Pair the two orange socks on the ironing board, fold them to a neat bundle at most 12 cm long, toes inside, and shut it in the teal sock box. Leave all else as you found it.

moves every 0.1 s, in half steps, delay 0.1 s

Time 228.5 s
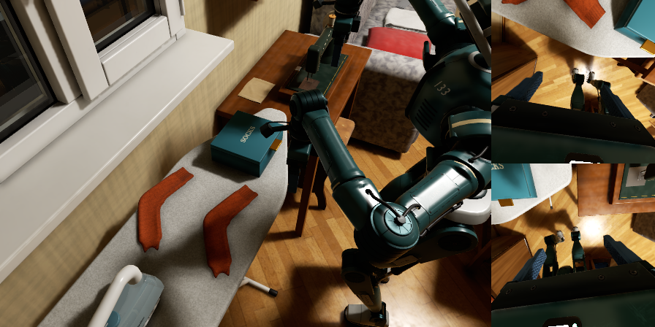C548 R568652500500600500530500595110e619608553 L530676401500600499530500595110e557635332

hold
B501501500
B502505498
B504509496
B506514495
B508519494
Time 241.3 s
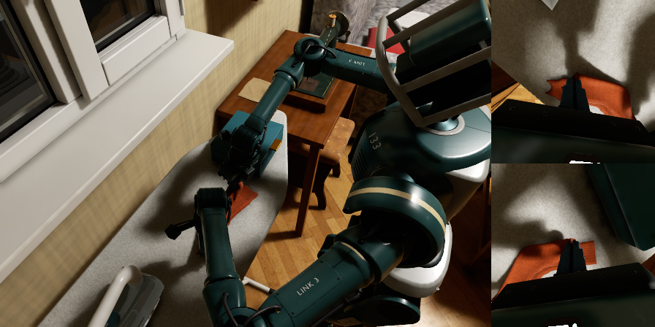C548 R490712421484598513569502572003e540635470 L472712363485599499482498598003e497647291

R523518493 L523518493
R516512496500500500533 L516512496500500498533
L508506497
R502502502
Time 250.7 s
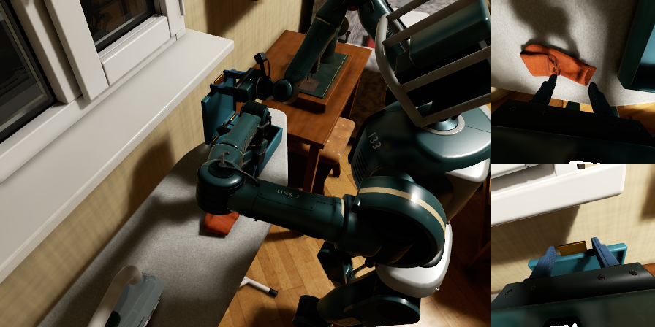C548 R478659479412514546546500589068e566595483 L496703417487597482563522574060e485634356

R563494524494494485500e582494562 L511498511507508495500
R567498554491492475500e624514593
R570502574488490467500e656536604
R570502578486488466500e667556592
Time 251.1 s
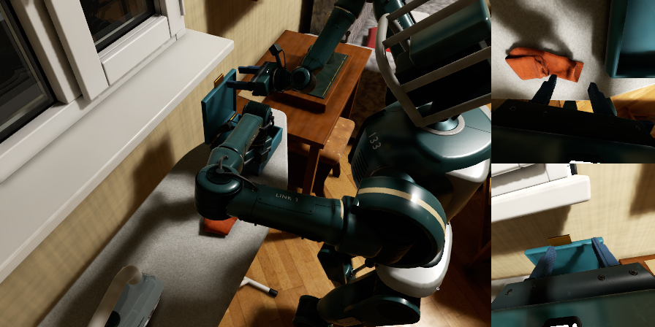C548 R490658483413526541542499591068e583594495 L499703420490599490569514571060e485634354

R568500574486486467500e655568567 L498500500
R563500571488488469500e635572546
R552500558491490475500e596562524
R537500542494492483500e562544512
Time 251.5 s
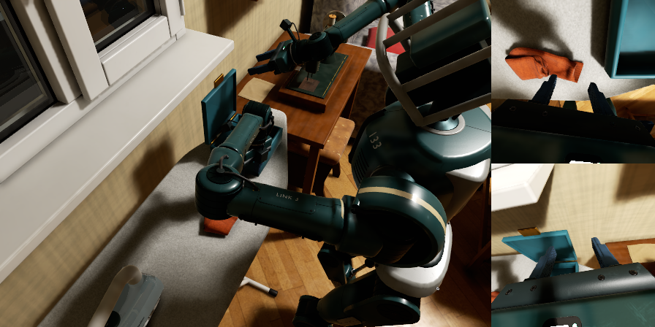C548 R505658499418549530534499594068e616608509 L499703420490599490569514571060e485634354

R521500524497496488500e533524506
hold
hold
hold
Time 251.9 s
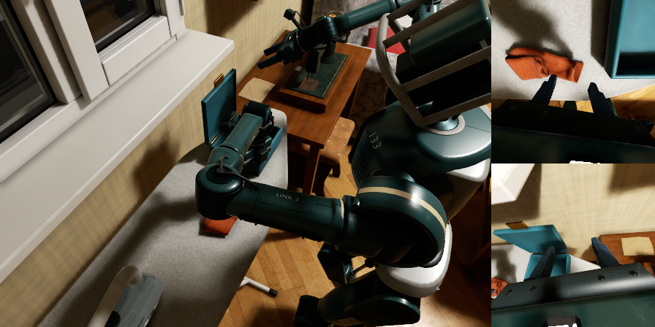C548 R511658504422557524530500596068e625614511 L499703420490599490569514571060e485634354

R500502500500500500500 L500518498
L497536494
L493556493
L491566493
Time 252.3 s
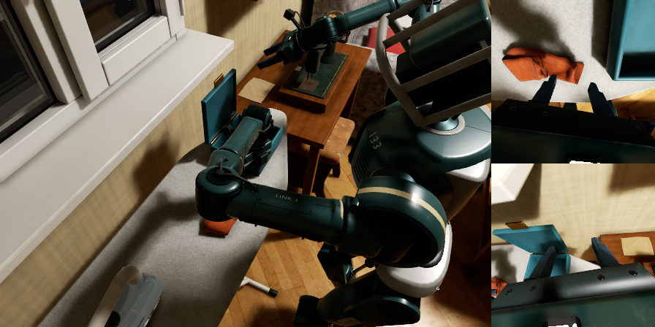C548 R510658504422557524530500595068e624614511 L499707420490599490569514571060e485636354

L493560493
L496546497
L498530498
L500518500500500500460
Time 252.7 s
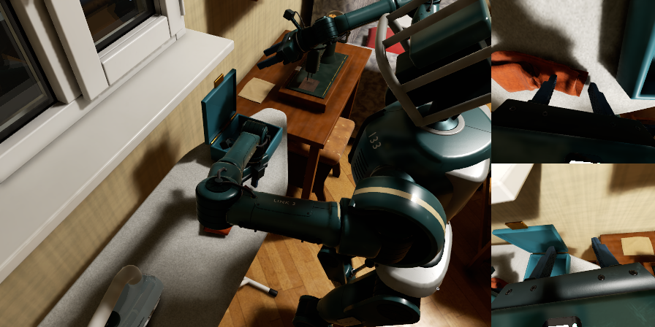C548 R510658504422557524530500595068e624614511 L497719418490599490569514571060e485643354

L500510500500500500460
L498506496500500500460
R498500500 L493504491498500500460
L491504489498500500462
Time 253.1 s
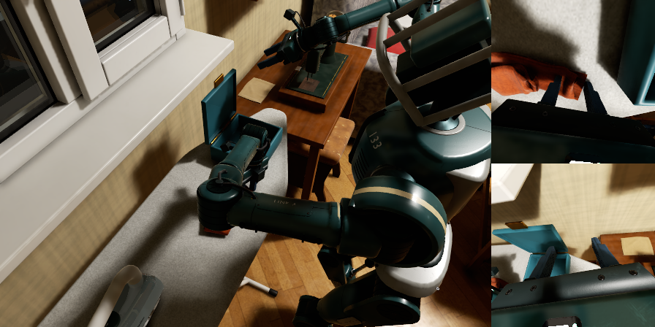C548 R511658504422557524530500595068e624614511 L497721419491599491569513571038e485644354

L489502489
L491502491
R500500500 L493502491
L493504491
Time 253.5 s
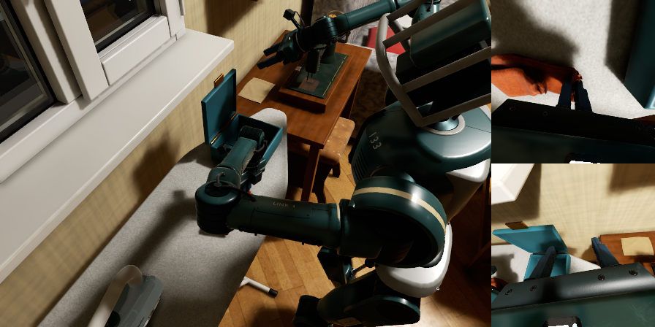C548 R510658504422557524530500595068e624614511 L495721417490599490569514571006e484644352

L491504489
L489504489
L491504491
L493502491
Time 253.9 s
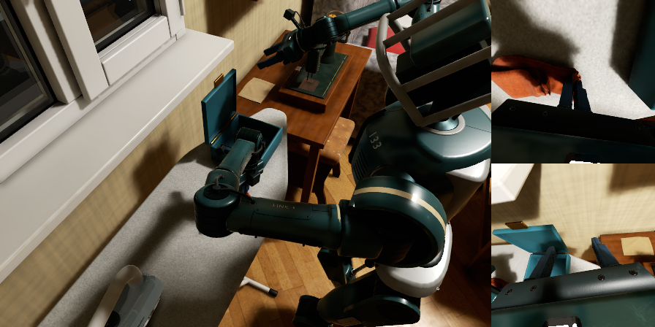C548 R511658504422557524530500595068e624614511 L494721415491599490570514571005e484644350

L493494493
L493484493
L495474495
L495470493
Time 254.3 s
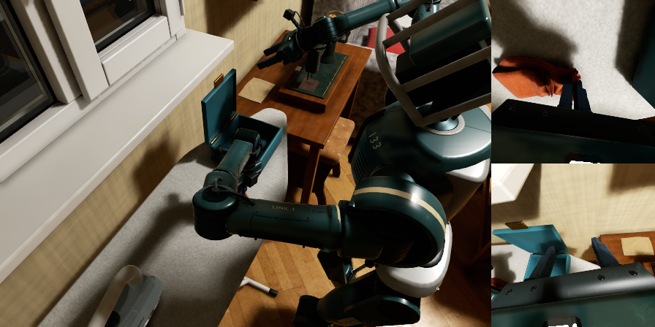C548 R510658504422557524530500595068e624614511 L492719413490599490569514571005e483643348

L495474495
L496482497
L498490498
hold
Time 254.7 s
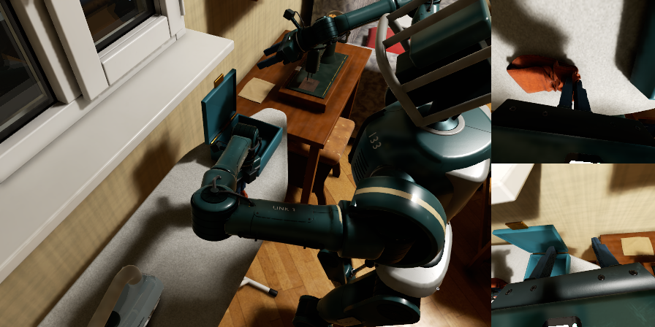C548 R510658504422557524530500595068e624614511 L491714412490599490569514571005e483640346

hold
hold
L496492497506500497500
L489484489509500493500
L481474480516496486500
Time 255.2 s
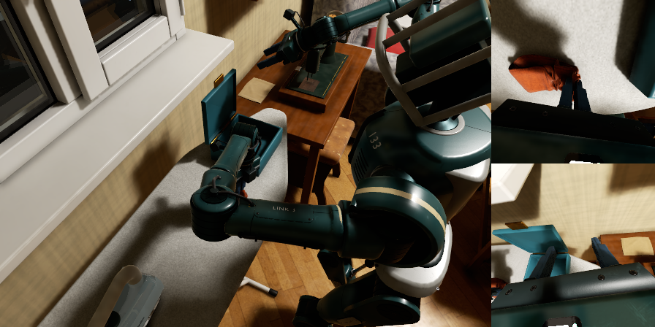C548 R510658504422557524530500595068e624614511 L491713412491599491570512571005e483640345

L477470475522492481500
L476474473522486481500
L478482472520478483500
L480488472520472485500
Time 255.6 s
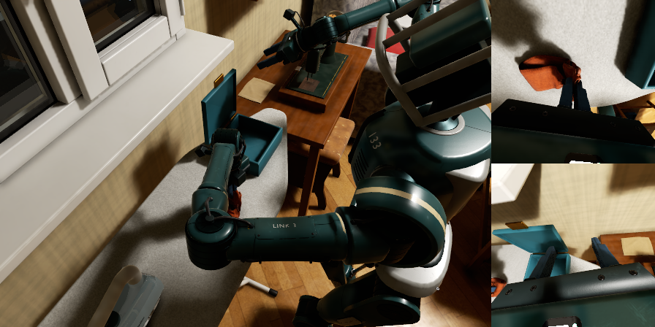C548 R510658504422557524530500596068e624614511 L486707407503600505566494575005e483640330

L480492472520468485500e513504430
L484498472521468487500
L486500471521468489500
L490504471521468491500
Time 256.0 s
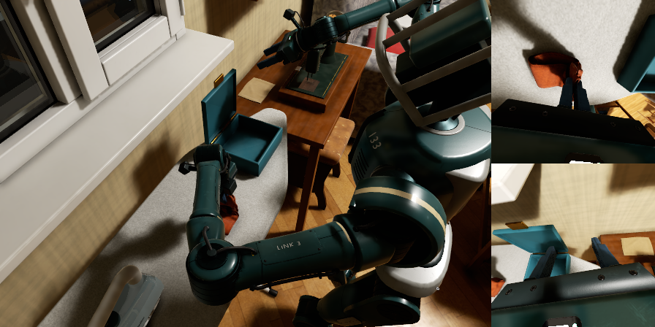C548 R510658504422557524530500596068e624614511 L482706401511597521546476585005e485641316

L492506469523468491500
L494510468523472493500
L494512470521478493500
L495516472519486494500
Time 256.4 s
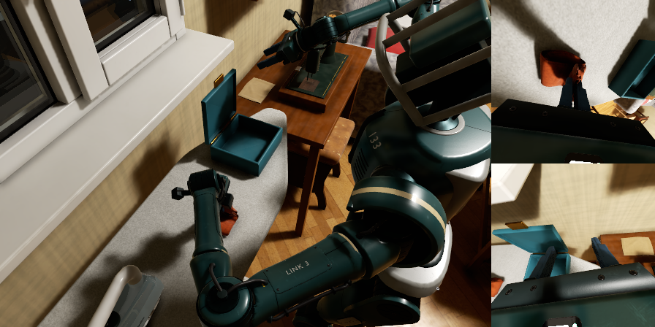C548 R510658504422557524530500596068e624614511 L481707395510592539524460588005e491644301

L495520474520492496500
L496516482516498498500
L497512488510500499531
hold
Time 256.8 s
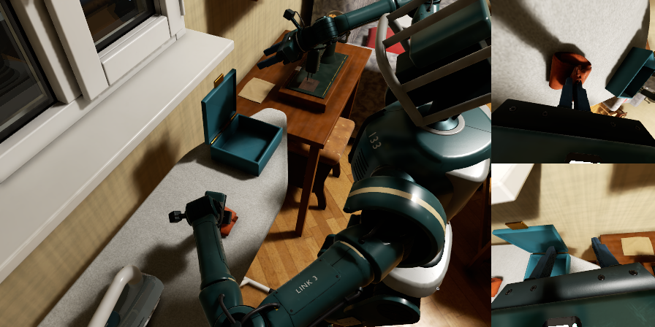C548 R510658504422557524530500595068e624614511 L480710390510585552517447583005e497647292

L500502498
hold
hold
hold
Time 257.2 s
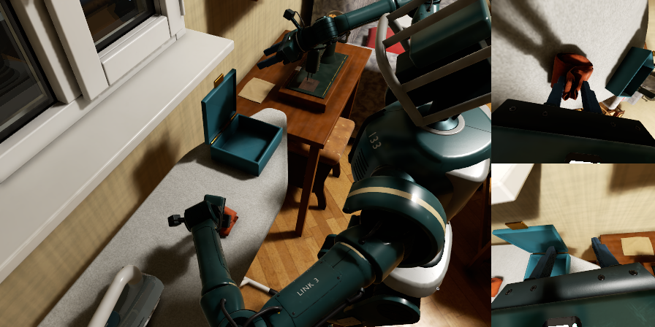C548 R510658504422557524530500595068e624614511 L479711389510584553517446582036e498648291

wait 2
L500498498
L499490494
L499482488
L496470484498500500500
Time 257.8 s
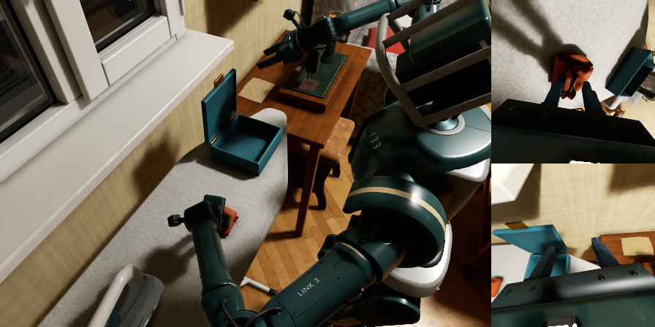C548 R510658504422557524530500595068e624614511 L479710388510584553517446582036e498647290

L496464482494502501540
L497466490486502502540
L498474502478504505540
L498480514471504508540
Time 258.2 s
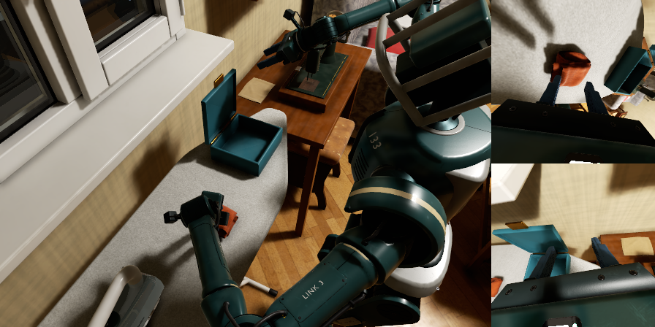C548 R510658504422557524530500595068e624614511 L478704385510587549518450585050e499645289

L499486522465506508540
Re500500500 L499490526461506509540e453472578
L499492526461506509533e456468586
L499490524465504508500
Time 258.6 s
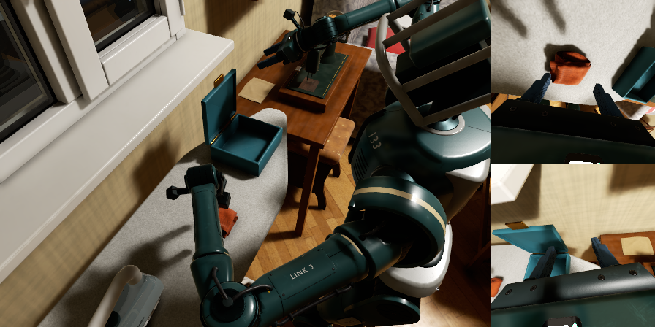C548 R510658504422557524530500595068e624614511 L478700389506596526524473593086e491641302

L500490520468504506500
L500492514476504505500
L499496510484502504500
L499498506
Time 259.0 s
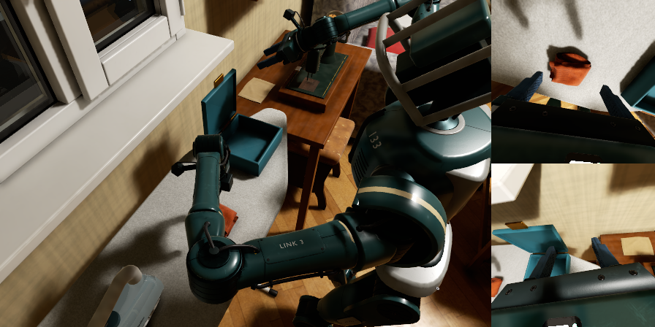C548 R510658504422557524530500595068e624614511 L478698394501600503528497596110e485636317

L500498502498500500500
hold
hold
L501514496
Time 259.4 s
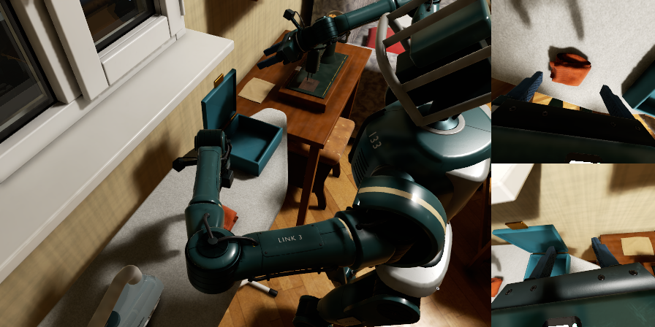C548 R510658504422557524530500595068e624614511 L478698394500600500528500596110e484635320

L503530492
L506550487
L506560485
L507560489
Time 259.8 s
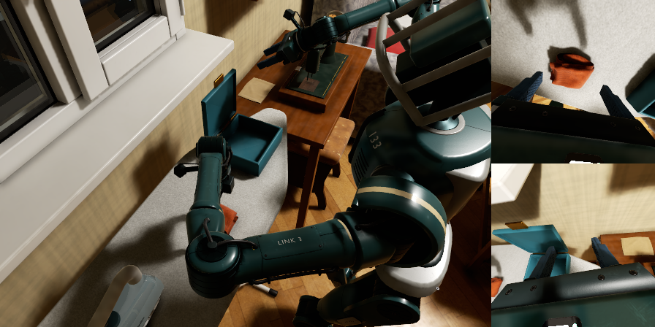C548 R510658504422557524530500595068e624614511 L479704393500600500528500596110e485638319

L503554494
L502550498
L500544500
L500534500
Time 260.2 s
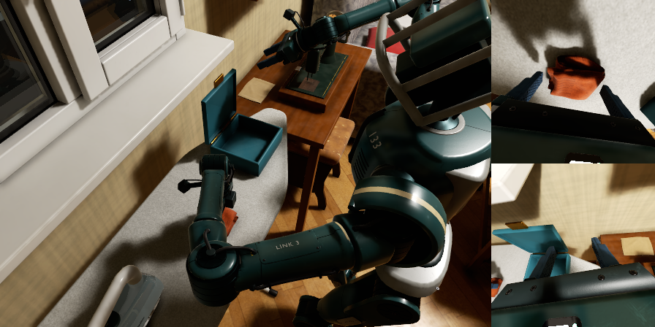C548 R510658504422557524530500595068e624614511 L479716391500600500528500596110e485643318

L500524500
L500512500
hold
hold
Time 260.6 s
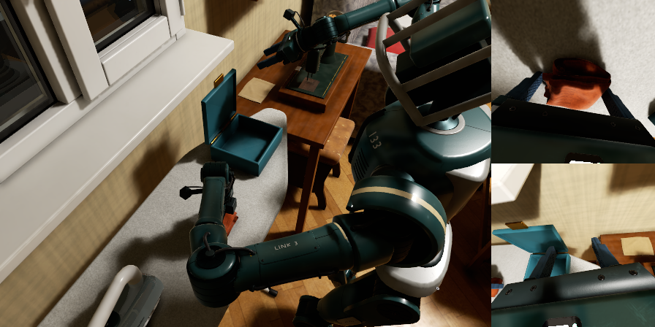C548 R510658504422557524530500595068e624614511 L480721391500600500528500596110e485646319

L500500500500500500460
L500500500500500500460
L500500500500500500460
L500500500500500500460
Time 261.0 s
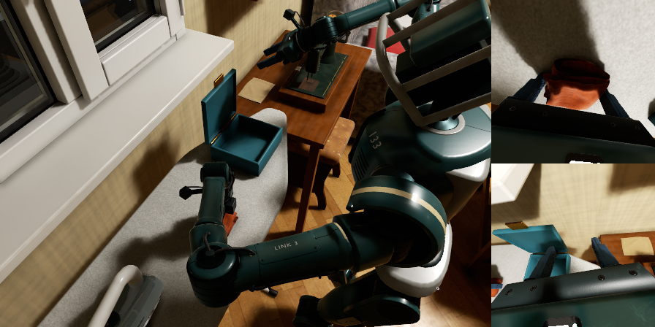C548 R510658504422557524530500595068e624614511 L479721391500600500528500596092e485646319

L500500500500500500460
L500500500500500500490
L500500500500500500490
L500500500500500500490
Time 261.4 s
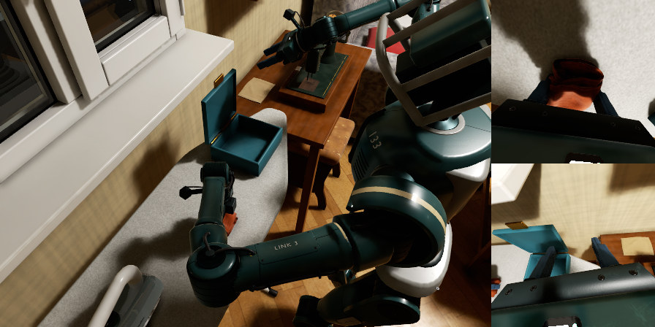C548 R510658504422557524530500595068e624614511 L479721391500600500528500596069e485646319

L500500500500500500490
L500500500500500500490
L500500500500500500490
L500500500500500500490
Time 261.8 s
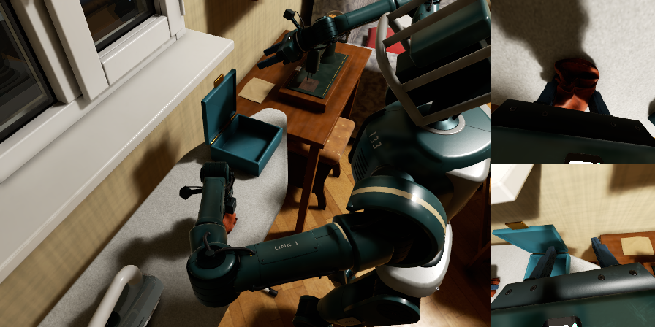C548 R510658504422557524530500595068e624614511 L479721391500600500528500596048e485646319

L500500500500500500490
L500500500500500500497
hold
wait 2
L500488500
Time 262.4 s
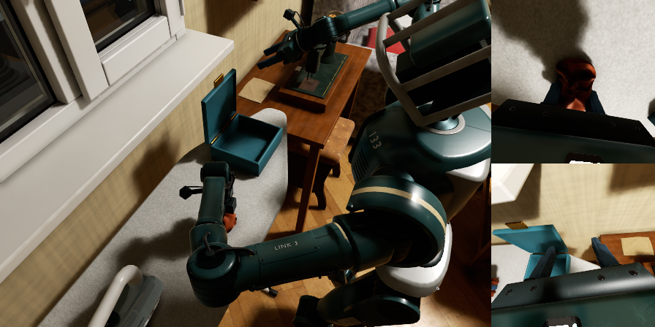C548 R510658504422557524530500595068e624614511 L479721391500600500528500596037e485646319

L500472500
L500454500e500472496
L500444500
L500450500
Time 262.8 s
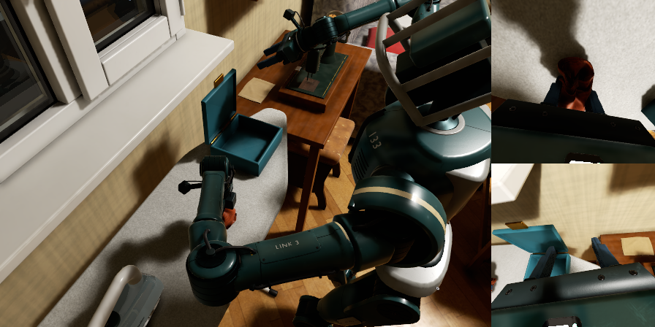C548 R510658504422557524530500595068e624614511 L479714391500600500528500596037e485643318

L500464498
L500480500
hold
hold
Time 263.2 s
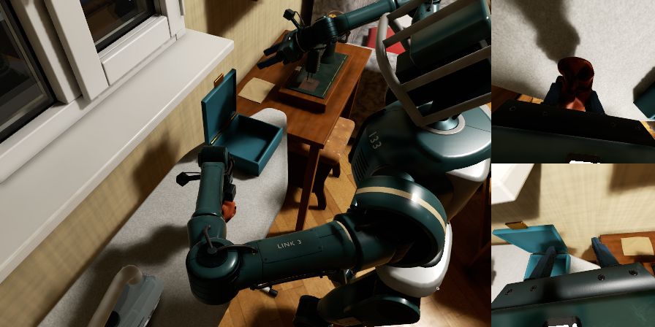C548 R510658504422557524530500595068e624614511 L479707391500600500528500596037e485639317

hold
L503494512
L508484529
L513470555
L520462576
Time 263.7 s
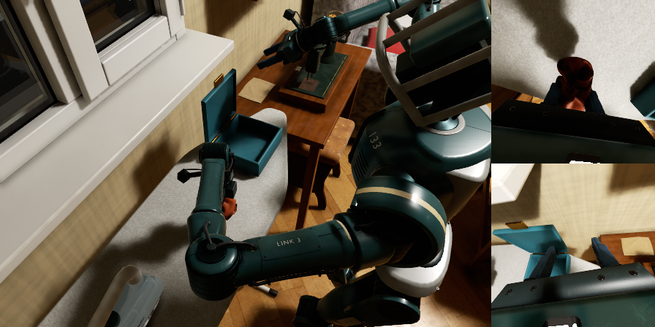C548 R510658504422557524530500595068e624614511 L480706394500600500528500596037e484638320

L524462594500502500500
L525470602502502502500
L527480607504504501500
L528492609504504503500
